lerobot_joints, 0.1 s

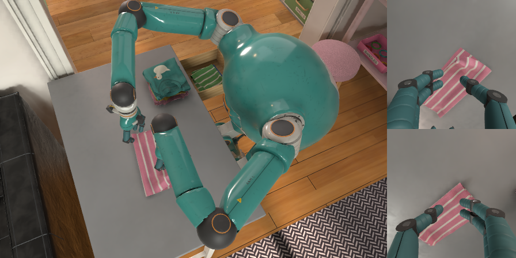R joints 134 47 -89 97 -77 82 25, 509 -16 785, 1 0 -100, -61 -79 0, 30, tips 0 -24 145, 12 23 146, -12 23 146. L joints 119 67 -69 126 99 -91 -56, 420 122 790, 0 -1 -100, 79 62 0, 31, tips 0 24 145, 12 -23 146, -12 -23 147. Torso joints 271. Base. Camera 480 542 1740, -16 -47 -87, -95 30 2
{"right_j1.pos": 134.4, "right_j2.pos": 46.6, "right_j3.pos": -88.6, "right_j4.pos": 96.7, "right_j5.pos": -76.7, "right_j6.pos": 81.7, "right_j7.pos": 25.2, "right_grip.pos": 24, "right_thumb_x.pos": 0.0, "right_thumb_y.pos": -24.3, "right_thumb_z.pos": 145.3, "right_index_x.pos": 11.5, "right_index_y.pos": 23.2, "right_index_z.pos": 146.4, "right_middle_x.pos": -11.5, "right_middle_y.pos": 23.3, "right_middle_z.pos": 146.4, "left_j1.pos": 118.7, "left_j2.pos": 67.2, "left_j3.pos": -69.3, "left_j4.pos": 125.9, "left_j5.pos": 99.1, "left_j6.pos": -91.1, "left_j7.pos": -55.8, "left_grip.pos": 24, "left_thumb_x.pos": 0.0, "left_thumb_y.pos": 24.4, "left_thumb_z.pos": 145.3, "left_index_x.pos": 11.5, "left_index_y.pos": -23.0, "left_index_z.pos": 146.5, "left_middle_x.pos": -11.5, "left_middle_y.pos": -23.4, "left_middle_z.pos": 146.7, "t1.pos": 271.5, "forward.pos": 0.0, "left.pos": 0.0, "turn_left.pos": 0.0}

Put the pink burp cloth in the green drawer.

{"right_j1.pos": 133.5, "right_j2.pos": 44.8, "right_j3.pos": -87.9, "right_j4.pos": 94.0, "right_j5.pos": -76.5, "right_j6.pos": 82.4, "right_j7.pos": 17.2, "right_grip.pos": 24, "right_thumb_x.pos": 0.0, "right_thumb_y.pos": -24.2, "right_thumb_z.pos": 145.3, "right_index_x.pos": 11.5, "right_index_y.pos": 23.9, "right_index_z.pos": 146.6, "right_middle_x.pos": -11.5, "right_middle_y.pos": 23.9, "right_middle_z.pos": 146.6, "left_j1.pos": 118.5, "left_j2.pos": 66.2, "left_j3.pos": -69.7, "left_j4.pos": 126.5, "left_j5.pos": 97.3, "left_j6.pos": -90.1, "left_j7.pos": -45.4, "left_grip.pos": 24, "left_thumb_x.pos": 0.0, "left_thumb_y.pos": 25.2, "left_thumb_z.pos": 145.5, "left_index_x.pos": 11.5, "left_index_y.pos": -23.8, "left_index_z.pos": 146.6, "left_middle_x.pos": -11.5, "left_middle_y.pos": -23.8, "left_middle_z.pos": 146.3, "t1.pos": 271.4, "forward.pos": 0.0, "left.pos": -0.1, "turn_left.pos": 0.0}
